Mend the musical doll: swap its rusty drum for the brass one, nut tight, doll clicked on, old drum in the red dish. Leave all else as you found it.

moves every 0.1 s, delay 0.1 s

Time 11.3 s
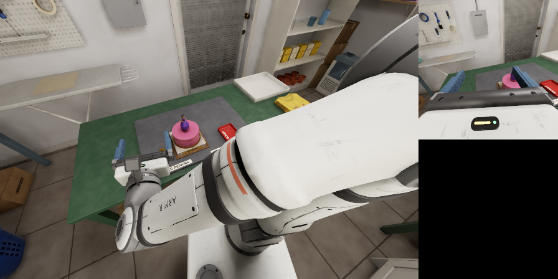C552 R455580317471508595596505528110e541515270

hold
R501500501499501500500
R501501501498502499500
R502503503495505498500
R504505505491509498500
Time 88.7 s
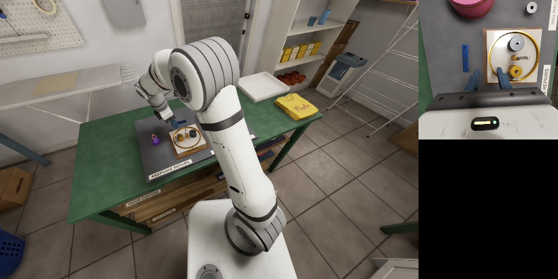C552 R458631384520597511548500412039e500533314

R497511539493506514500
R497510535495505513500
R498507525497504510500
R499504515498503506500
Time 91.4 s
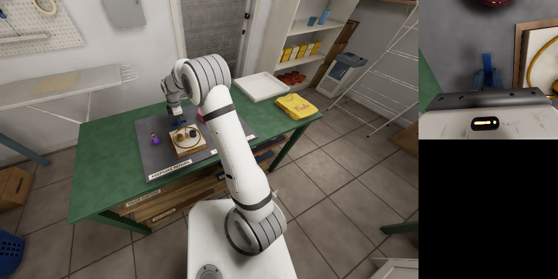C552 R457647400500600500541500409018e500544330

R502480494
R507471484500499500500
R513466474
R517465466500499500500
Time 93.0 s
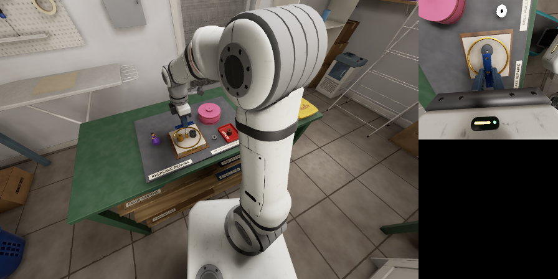C552 R473618367500600500545500411017e519520297

hold
R500501500
R500503500
R501505500
R501506500
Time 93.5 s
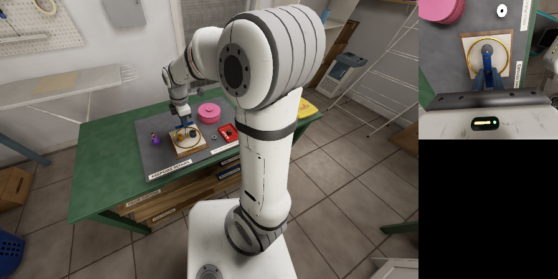C552 R473619367500600500545500411017e519520297

R501506500501500500500
R500505500
R500505499
R500505499
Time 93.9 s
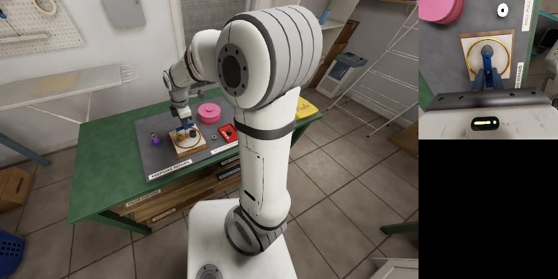C552 R473622367500600501545500411017e518520298

R500506500
R500505500
R500506500
R500506500
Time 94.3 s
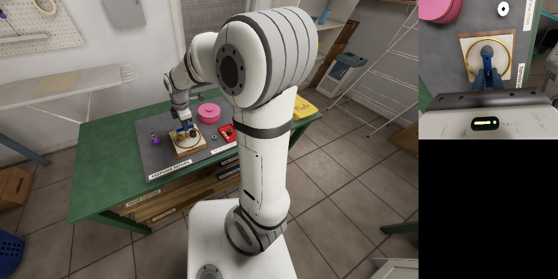C552 R473624367500600501545501411017e518521299

R500506500
R500505500
R500505500
R500506500
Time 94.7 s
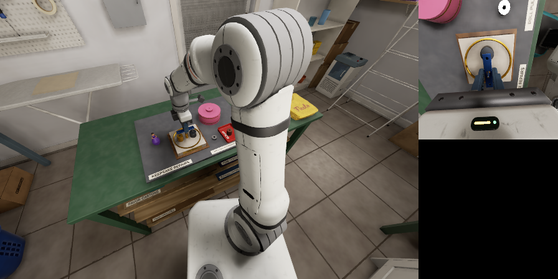C552 R473627367500600501545500411017e517521300

R500506500
R500505500
R500505500
R500505500
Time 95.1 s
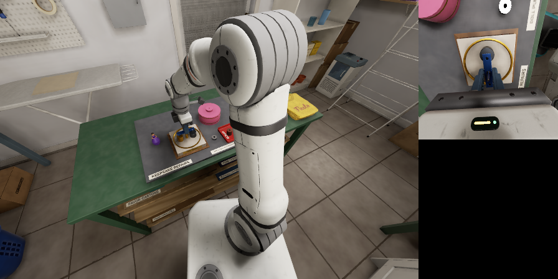C552 R473629367500600501545500411017e516522301

R500506499
R500506499
R500505500
R500505500
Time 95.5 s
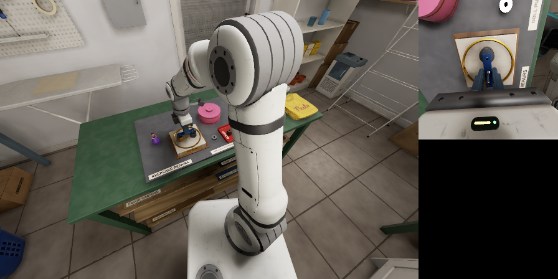C552 R473631367500600501545501411017e516522302

hold
hold
R500500499500500500511
hold
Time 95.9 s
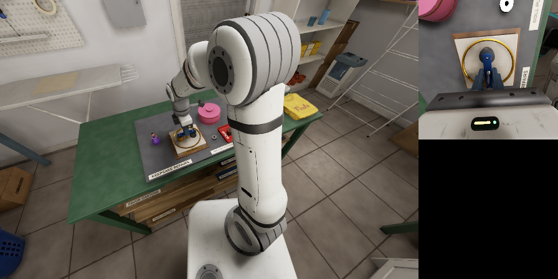C552 R473632367500600501545501411017e516522302

hold
hold
hold
R501495501
R503490501500500500515
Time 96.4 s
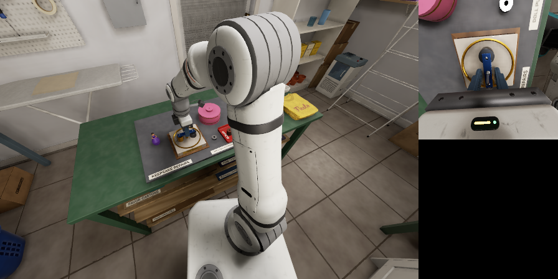C552 R473632367500600500545500411029e516522302

R511489501
R520493501500498500500
R533498503500497500500
R543504505500496500500
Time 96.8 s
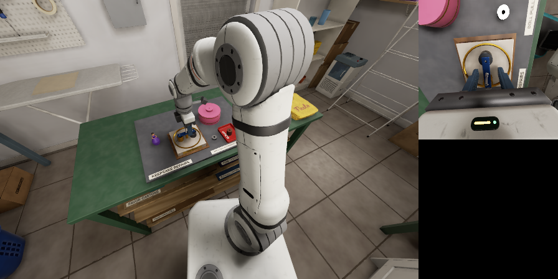C552 R479628367500600501547500411044e520521299

R549507505500496500500
R550508505500496500500
R545508504500496499500
R537508504500496499500
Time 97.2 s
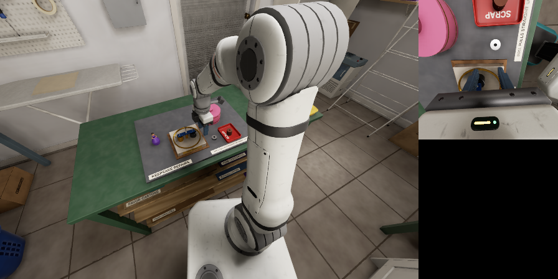C552 R499631370500600500552500414044e527519299

R524509502
R512510501500499500500
R504507500
R501503500
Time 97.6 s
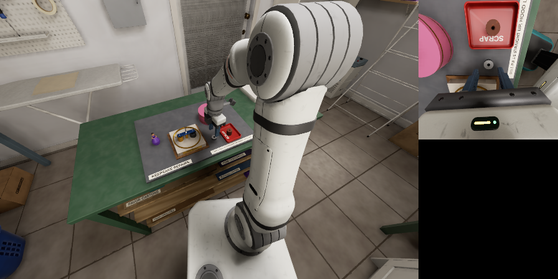C552 R508635371500600500554500416044e528520300

hold
hold
R500507500500500500494
R500513500
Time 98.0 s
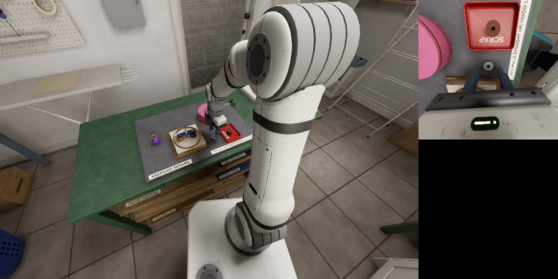C552 R508636371500600500554500416044e528520301

R501519500
R501520500
R500518499
R500513500
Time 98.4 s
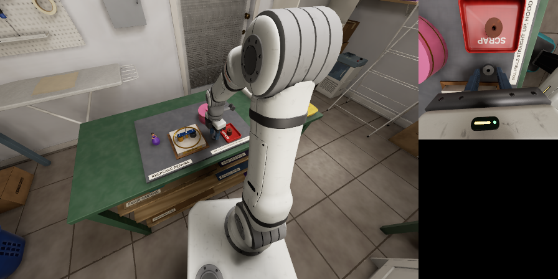C552 R508644371500600500554500416038e527522306

R500507500
hold
hold
hold
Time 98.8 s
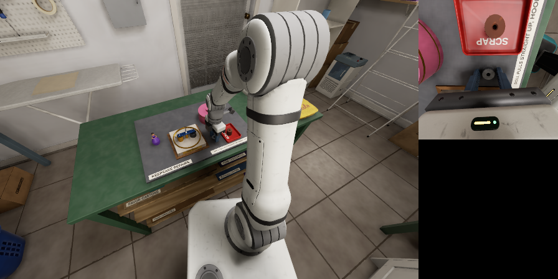C552 R508646371500600500554500416038e526522307

R500500500500500500484
hold
hold
hold
hold
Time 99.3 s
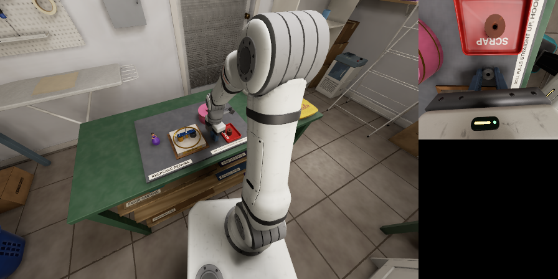C552 R508647371500600500554500416026e526522307

R500499499500500500494
R500496499
R500491500
R497485500500499500500
R493480500500495500500
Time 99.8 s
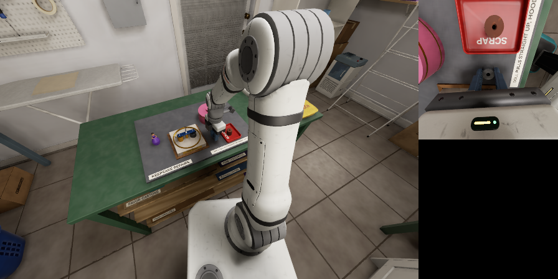C552 R508643371500600500555500416026e527522305

R489479499500490500500
R487483499500486500500
R486487499500483500500
R484487498500481500500
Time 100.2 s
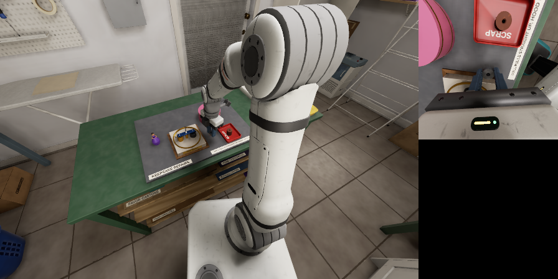C552 R503636370500600500569500428026e527520301

R483485498500481500500
R482485498500481500500
R482486498499481501500
R482486498499482501500
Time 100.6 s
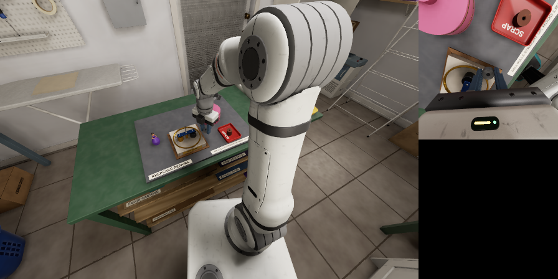C552 R495630369500600500587500450026e525519298

R483485498500482500500
R483485498500481500500
R482485498500481500500
R482486499500482501500
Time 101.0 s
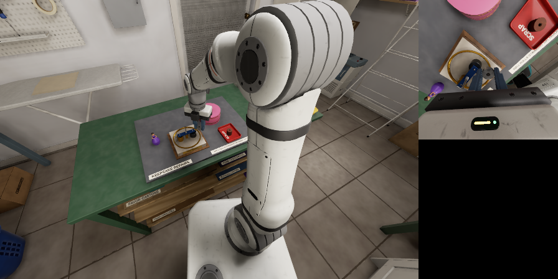C552 R488624368500600500597500475026e524519296

R482485499500482501500
R483485498500482500500
R482485498500481500500
R482486498500481500500
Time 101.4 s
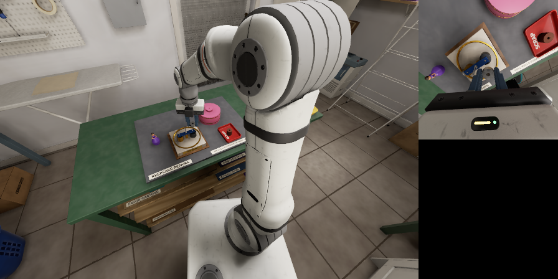C552 R480617368500600500600500502026e522519295

R485488498500482500500
R489491499500483500500
R491495499500487501500
R491500499500492501500
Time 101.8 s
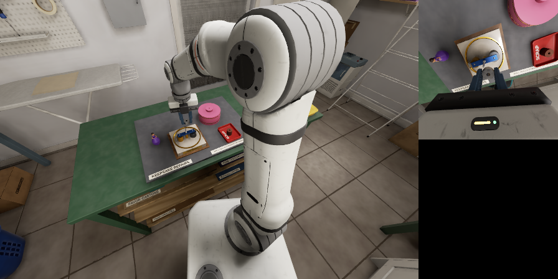C552 R475614367500600500597500526026e521519295

R492506499500496500500
R496511500
R499510500
hold
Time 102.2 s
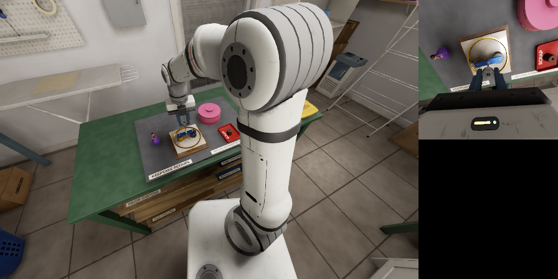C552 R473617367500600500596500529026e520520296

hold
hold
R500501500
R500504500
R500506500
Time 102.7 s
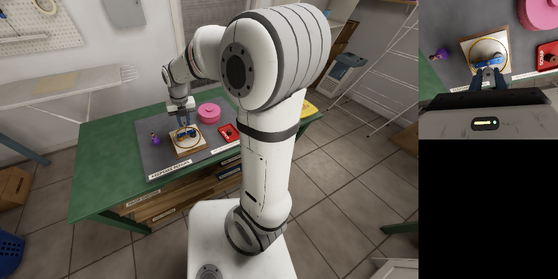C552 R473618367500600500596500529026e519520297

R500506500
R500505500
R500505500
R500506500
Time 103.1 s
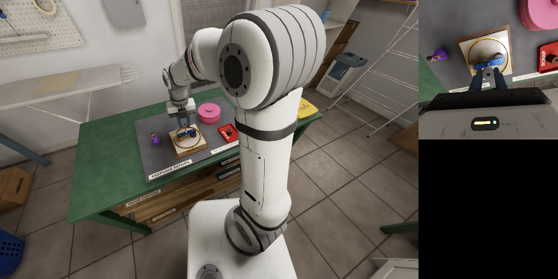C552 R473620367500600500596500529026e519520298

R500506500
R500505500
R500505500
R500505500
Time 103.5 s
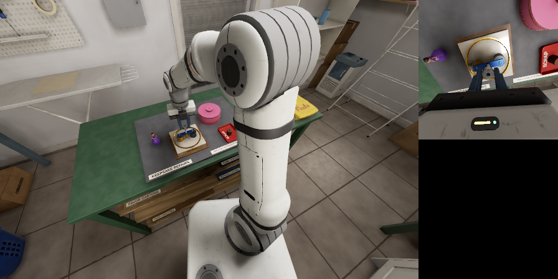C552 R473623367500600500596500529026e518521298

R500505500
R501506500
R501506500
R500506500
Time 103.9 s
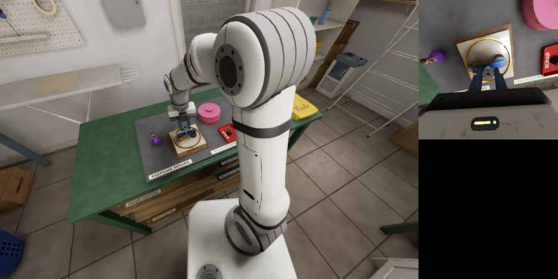C552 R473625367500600500596500529026e518521299

R500505500
R500505499
R500505500
R500506500
